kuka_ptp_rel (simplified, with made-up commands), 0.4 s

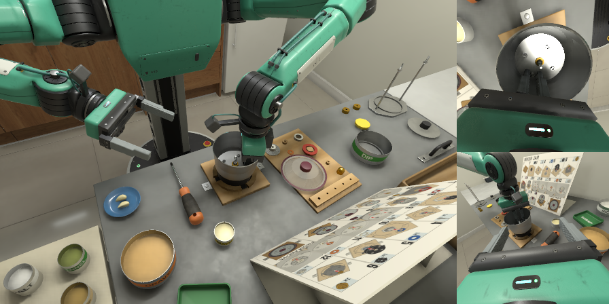R joints 127 72 -136 138 1 -13 -89, 509 -168 182, 63 73 -26, 76 -65 0, 110. L joints 108 18 -112 94 106 -74 133, 580 24 63, 0 0 -100, -88 47 0, 15. Torso joints 541. Base. Camera 906 -230 550, -58 35 -74, 46 89 6

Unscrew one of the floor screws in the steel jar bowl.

L: PTP_REL {A1 0.83, A2 -0.09, A3 0.55, A4 -0.09, A5 0.86, A6 -0.87, A7 -7.04}
